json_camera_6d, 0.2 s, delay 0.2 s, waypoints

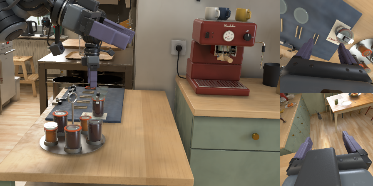R -31 -115 664, 91 41 4, -8 27 -96, 94. L -212 -48 1406, -5 96 27, 27 28 -92, 74. Base. Camera 1302, 4 -96 -28
{"right": {"position": [-0.031, -0.115, 0.664], "rotation": [0.398, -0.874, -0.278, -0.082, 0.268, -0.960], "gripper": 0.094}, "left": {"position": [-0.212, -0.048, 1.406], "rotation": [0.962, -0.029, 0.272, 0.269, 0.277, -0.923], "gripper": 0.074}, "base": [0.000, 0.000, 0.000]}

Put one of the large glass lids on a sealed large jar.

{"right": {"position": [-0.031, -0.115, 0.663], "rotation": [0.412, -0.868, -0.278, -0.083, 0.268, -0.960], "gripper": 0.094}, "left": {"position": [-0.204, -0.044, 1.501], "rotation": [0.995, 0.027, 0.092, 0.081, 0.276, -0.958], "gripper": 0.074}, "base": [0.000, 0.000, 0.000]}
